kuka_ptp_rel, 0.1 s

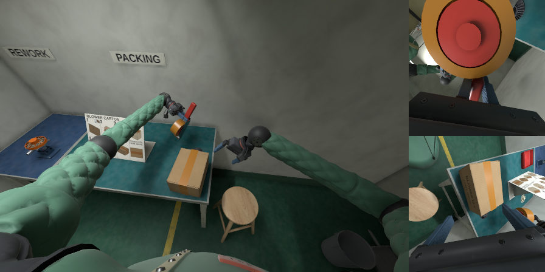R joints 37 46 -55 126 67 -69 72, 590 -62 274, 9 57 -82, 12 81 58, 110. L joints 54 28 -52 55 122 -102 -73, 871 177 263, -50 -79 -35, 84 -35 -41, 22. Torso joints 917. Base. Head 5 46. Camera 148 6 876, 69 6 -72, 8 -100 0

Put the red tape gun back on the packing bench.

R: PTP_REL {A1 -0.49, A2 2.56, A3 1.09, A4 1.62, A5 1.64, A6 0.47, A7 -0.53}
L: PTP_REL {A1 0.51, A2 0.26, A3 -1.03, A4 0.01, A5 -2.23, A6 -0.72, A7 -3.53}
L: GRIP(0.0)
